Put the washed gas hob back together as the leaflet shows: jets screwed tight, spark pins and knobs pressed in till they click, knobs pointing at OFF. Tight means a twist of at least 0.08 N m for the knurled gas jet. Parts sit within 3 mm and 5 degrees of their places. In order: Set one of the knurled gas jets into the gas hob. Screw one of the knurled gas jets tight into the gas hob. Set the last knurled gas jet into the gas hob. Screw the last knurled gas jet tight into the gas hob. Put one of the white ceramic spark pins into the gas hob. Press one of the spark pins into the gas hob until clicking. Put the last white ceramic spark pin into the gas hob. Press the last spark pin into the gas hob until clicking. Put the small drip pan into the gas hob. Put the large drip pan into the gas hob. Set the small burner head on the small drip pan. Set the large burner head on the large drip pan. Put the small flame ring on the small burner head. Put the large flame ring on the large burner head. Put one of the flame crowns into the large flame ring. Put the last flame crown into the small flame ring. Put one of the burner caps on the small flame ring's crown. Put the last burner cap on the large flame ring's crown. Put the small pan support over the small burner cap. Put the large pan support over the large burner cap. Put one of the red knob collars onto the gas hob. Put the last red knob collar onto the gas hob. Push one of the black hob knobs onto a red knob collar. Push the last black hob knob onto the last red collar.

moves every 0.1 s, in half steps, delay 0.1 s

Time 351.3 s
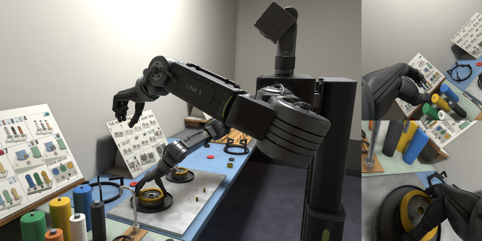C513 R473625495497600497400497501081t513484600i517594601m503595603r490592601l476586587e545574555 L466537430472594520576535445022t513478604i520444605m505444605r492466555l482467550e550527362

hold
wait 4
R504500501t499505501m500494502
R504500501500502500500t500502501i500499501m500498501r500499500l500501500
Rt500499500i500501500m500500499r500501500
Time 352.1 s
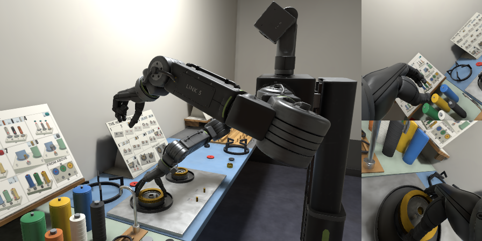C513 R473625494497600497400497502081t513484601i518596601m503596603r490593601l476586587e545574555 L466537430472594520576535445022t513478604i520444605m505444605r492466555l482467550e550527362

R502498501501500498500t500498499i500501499m500501499r500501499
Ri500502498m500502498r500502499l500502499
Rt499498498i500502498m500502498r500502498
Rt499496497i500505496m500505496r500507496l500505496
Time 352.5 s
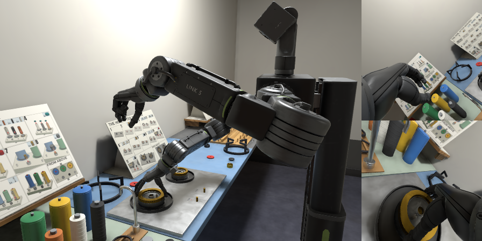C513 R473625494498600497400498502081t513482599i518598599m503598601r490595599l476588586e545573555 L466537430472594520576535445022t513478604i520444605m505444605r492466555l482467550e550527362

Rt500494496i500505496m500506496r500508495l500509493
Rt499496497m500504497
R501494502t500498498
R501472502l500503497
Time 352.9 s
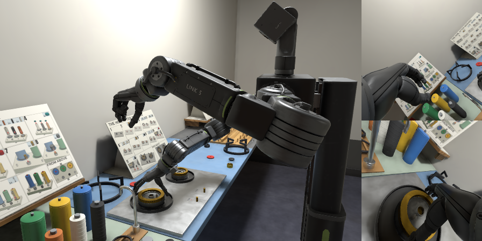C513 R473625494498600497400498502081t512476596i518603596m503603597r490603595l477595580e545573555 L466537430472594520576535445022t513478604i520444605m505444605r492466555l482467550e550527362

R501448502l500503497
R504434501
R504436499
R502456501
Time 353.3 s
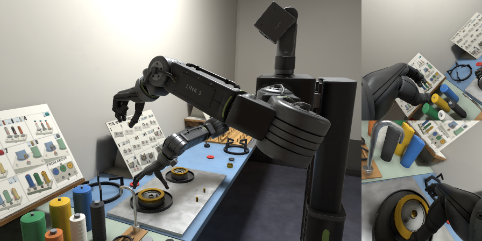C513 R473615495498600497400498502081t512477595i518603595m503603597r490603594l477595580e544570557 L466537430472594520576535445022t513478604i520444605m505444605r492466555l482467550e550527362

Ri500499501
R502494501
hold
hold
Rt501500500
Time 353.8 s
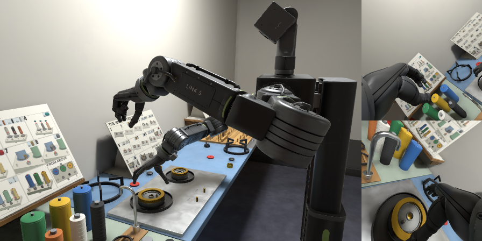C513 R473613494498600497400498502081t512477595i518602596m503603597r490603594l477596580e543569557 L466537430472594520576535445022t513478604i520444605m505444605r492466555l482467550e550527362

Rt501502502i501497502m501498501r499493502l499502498
Rt502506505i501492506m501494504r499467504l500484508
Rt500510507i502488508m502489507r501437483l503453505
Rt500511506m501489507r502441463l506439483
Rm501492504r503466462l504456464
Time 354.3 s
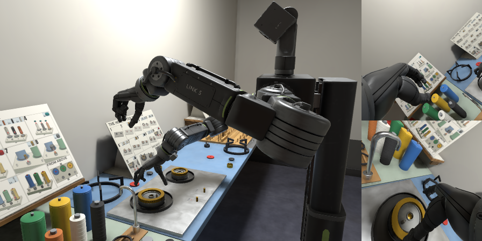C513 R473613494498600497400498502081t513485602i520591603m505594604r490542581l479550585e543569557 L466537430472594520576535445022t513478604i520444605m505444605r492466555l482467550e550527362

Rl503482468
hold
Rr500500495l501500495
R502496517499498502500t500505501i500491501m500494500l501500496
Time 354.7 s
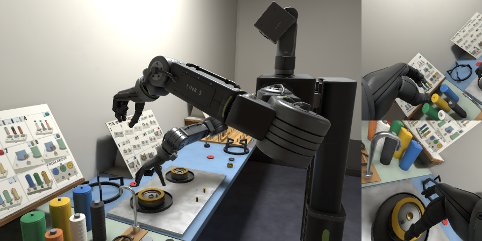C513 R473613494498600497400498502081t513489603i520589604m505590605r491533559l482532553e543569557 L466537430472594520576535445022t513478604i520444605m505444605r492466555l482467550e550527362

R503492542499494502500t500511501i500485501m500488500
R502486577500488500500t499511501i500486501m500487500e519482569
R502482606500482500500t499513500i500488500m500487500e527474590
R503482627501478498500t500512500i500495500m500488500e535468599
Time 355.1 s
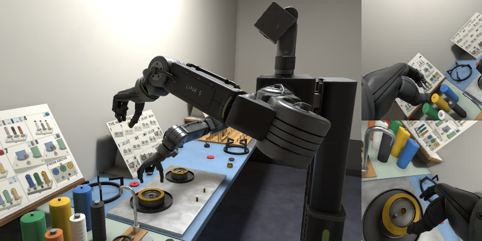C513 R473611506498600497400498495060t513502605i520573606m505576605r491534556l482533550e546567567 L466537430472594520576535445022t513478604i520444605m505444605r492466555l482467550e550527362

R503482635501478498500t500505500i500496500m500495500e544468597
R503484635501478498500t500505500i500497500m500496500e546464589
R503486635502478501500t500508500i500495500m500497500r500500499
R501490635502478501500t500501500i500498500m500498500r500501500
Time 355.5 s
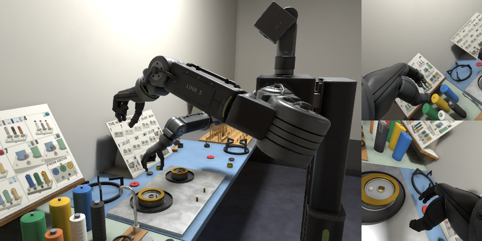C513 R473609530499600498402498481045t513510605i520568605m505568605r491533556l482532550e554561584 L466537430472594520576535445022t513478604i520444605m505444605r492466555l482467550e550527362

R502494637502478501500t500507500i500496500m500496500
R500500637501478498500t500498500i500501500m500500501
R502504637500478500500t500499500m500501500
R503510635502478501500
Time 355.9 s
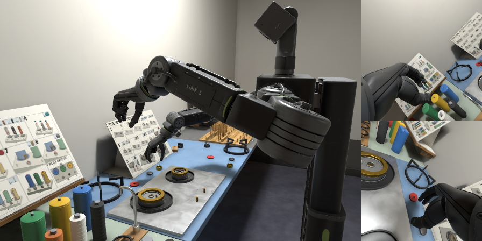C513 R473608554500600498405499468042t513512605i520567605m505567606r491534556l482532550e563556594 L466537430472594520576535445022t513478604i520444605m505444605r492466555l482467550e550527362

R503514635502478501500
R502522631502478501500r500499500
R502532629502478501500
R503544604502482501500
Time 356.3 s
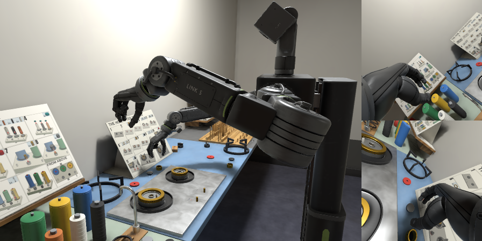C513 R473612578500600499411499455044t512511605i520567605m505568605r492534556l482532550e566556597 L466537430472594520576535445022t513478604i520444605m505444605r492466555l482467550e550527362

R503556567
R502554532
R502534509502498501500
hold
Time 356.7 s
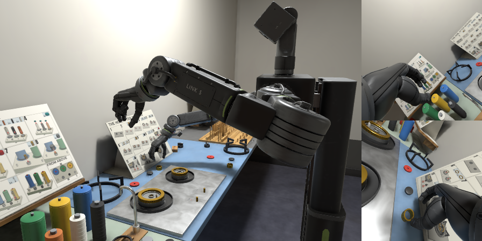C513 R473621587500600499413499451044t512511605i520567605m505568605r492533556l482532550e564560593 L466537430472594520576535445022t513478604i520444605m505444605r492466555l482467550e550527362

R502500499
hold
hold
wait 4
R504520499
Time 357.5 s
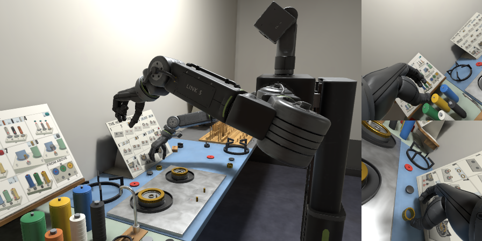C513 R473621586499600499413499451044t512511605i520567605m505568605r492533556l482532550e564560593 L466537430472594520576535445022t513478604i520444605m505444605r492466555l482467550e550527362

R504538499502500499500
R502550499
R502546501
R502536499
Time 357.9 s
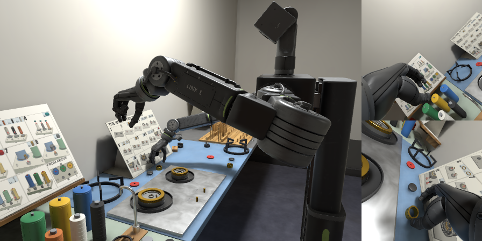C513 R473627586500600500413500451044t512511605i520567605m505568605r492533556l482532550e563562591 L466537430472594520576535445022t513478604i520444605m505444605r492466555l482467550e550527362

R504524501
hold
R504504501
hold
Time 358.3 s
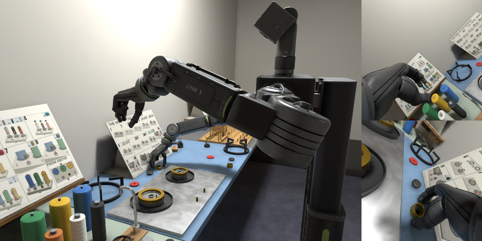C513 R473632586500600500413500451044t512511605i520567605m505568605r492533556l482532550e562565589 L466537430472594520576535445022t513478604i520444605m505444605r492466555l482467550e550527362

Rt500503500i500497500m500497500
Rt500505500i500495500m500495500
Rt500505500i500495500
Rt500505500i500495500m500495500
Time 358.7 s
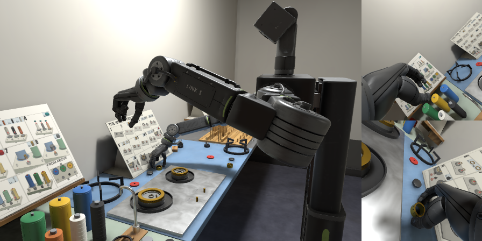C513 R473632586500600501413500451037t513514605i520564605m505565605r492533556l482532550e562565589 L466537430472594520576535445022t513478604i520444605m505444605r492466555l482467550e550527362

Rt500504500i500494500m500495500
Rt500504500i500494500m500495500
Rt500505500i500494500m500495500
Rt500500499i500499500m500495500
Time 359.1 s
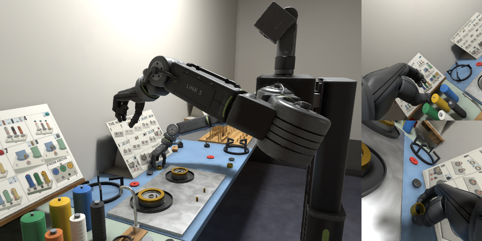C513 R473632586500600501413500451027t513518605i520558606m505558605r492533556l482532550e562565589 L466537430472594520576535445022t513478604i520444605m505444605r492466555l482467550e550527362

Rm500498500
R502500501t500507499i499496499m500499499r500500499
R502498501t501513498i499494499m500498499r500500498l500500498
R502488501t501509499i500496499m500499499r500500497e498490506
R502476501i500495499m500498499e503484513
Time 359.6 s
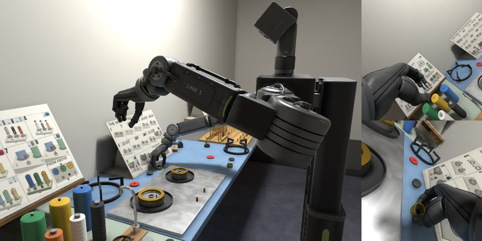C513 R473632586500600500413500451026t512519604i520557606m505557605r492533555l482532549e562565588 L466537430472594520576535445022t513478604i520444605m505444605r492466555l482467550e550527362

R502462501t501508499m500497499r500500498l501500498e505480518
R502456499i499494499m500496499r500500498e508480517
R504464499r500500498l501501498
Rt501509498r500500498
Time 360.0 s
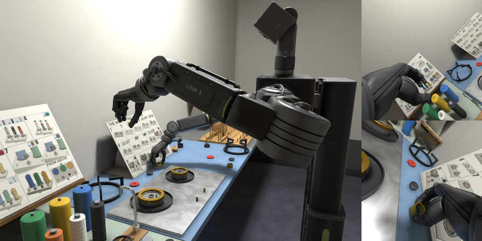C513 R473626586500600501413500451025t513519605i521557606m505558605r492533552l483533547e563561592 L466537430472594520576535445022t513478604i520444605m505444605r492466555l482467550e550527362

Rr500500498l500500498
Rt501510498i499494498r500501498l500500498
hold
Rr500501498l500501499
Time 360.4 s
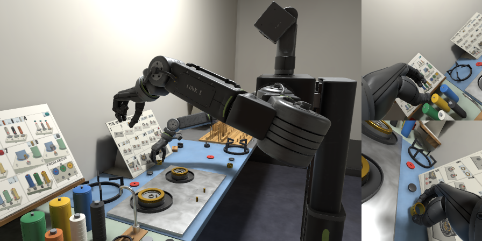C513 R473625586500600501413500451025t513519605i521557606m505557605r492533550l482533545e563560592 L466537430472594520576535445022t513478604i520444605m505444605r492466555l482467550e550527362

hold
Rt501510498r500501499
R502498499l500501499
Rt501511498m500496499r500501499
hold
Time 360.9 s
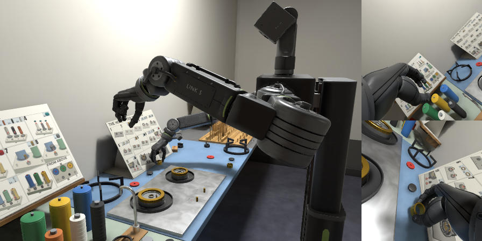C513 R473625586500600501413500451025t513520605i521557605m505557605r492535548l482535543e563560592 L466537430472594520576535445022t513478604i520444605m505444605r492466555l482467550e550527362

Rr499501499
Rt501511497i499493498
hold
R502484501
R502458499
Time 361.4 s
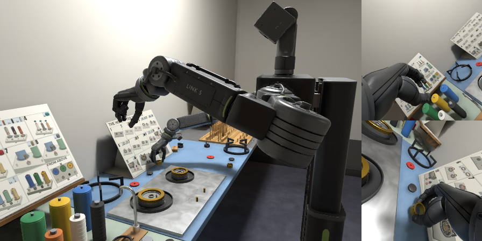C513 R473624586500600501413500451025t513520604i521557605m505557605r491536547l482535543e564560593 L466537430472594520576535445022t513478604i520444605m505444605r492466555l482467550e550527362

R503434480
R503420449498498499500
R502428418500496500500
R502448393500494500500e491478504
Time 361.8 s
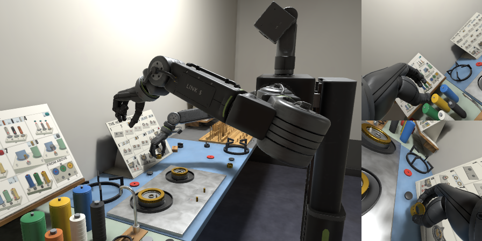C513 R473614581500600500413500450025t513520604i521557605m505557605r491536547l482535543e565557596 L466537430472594520576535445022t513478604i520444605m505444605r492466555l482467550e550527362

R501466380498492501500e483484495
R503476374498492499500e475494485
R503482374498492499500e469502477
R501486374498492499500e464502472
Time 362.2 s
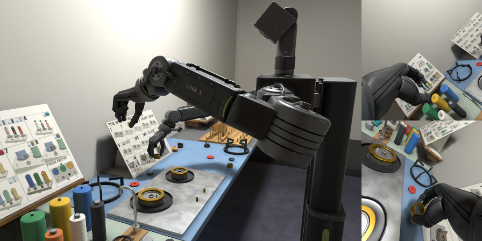C513 R473607557500600501416500446025t513520604i521557605m505557605r491536547l482535543e562554595 L466537430472594520576535445022t513478604i520444605m505444605r492466555l482467550e550527362

R501492374e460508464
R502496372500494500500e456510457
R503502372500492500500e457512453
R503504374499492502500
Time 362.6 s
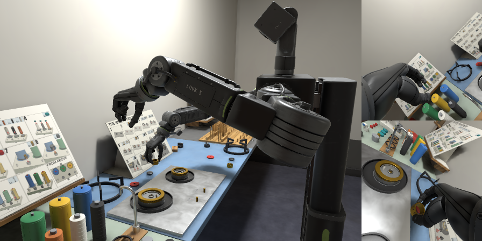C513 R473607534500600501418501443025t513520604i521557605m505557605r491536547l482535543e554555588 L466537430472594520576535445022t513478604i520444605m505444605r492466555l482467550e550527362

R503508374498492501500
R503512374498492501500
R502516376498492499500
R502518376500492500500
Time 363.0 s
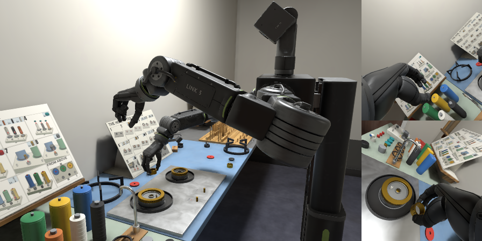C513 R473609511500600500421500439025t513520604i521557605m505557605r491536547l482535543e546558576 L466537430472594520576535445022t513478604i520444605m505444605r492466555l482467550e550527362

R504526395499494502500
R503538426
R505538460
hold
